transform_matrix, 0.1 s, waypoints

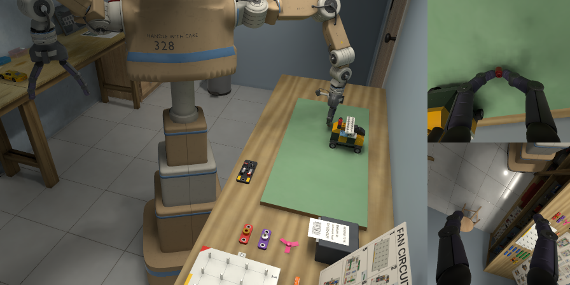R 403 -369 435, 0 0 -100, 0 100 0, 126, tips 0 -74 146, 0 74 147. L 81 650 53, -1 0 -100, -79 61 0, 10, tips 0 14 146, 0 -13 146. Base. Camera 1369 -84 892, -81 13 -57, 16 99 0
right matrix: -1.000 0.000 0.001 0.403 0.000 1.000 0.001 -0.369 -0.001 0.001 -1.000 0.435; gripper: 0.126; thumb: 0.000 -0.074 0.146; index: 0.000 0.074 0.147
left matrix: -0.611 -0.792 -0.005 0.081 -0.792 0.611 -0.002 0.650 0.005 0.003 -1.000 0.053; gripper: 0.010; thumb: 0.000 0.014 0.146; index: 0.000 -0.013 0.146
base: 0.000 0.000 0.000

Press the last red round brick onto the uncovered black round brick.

right matrix: -1.000 0.001 0.002 0.403 0.001 1.000 0.002 -0.369 -0.002 0.002 -1.000 0.435
left matrix: -0.611 -0.792 -0.005 0.082 -0.792 0.611 -0.003 0.650 0.006 0.002 -1.000 0.090; gripper: 0.000; thumb: 0.000 0.002 0.141; index: 0.000 0.005 0.138
base: 0.001 0.000 0.001
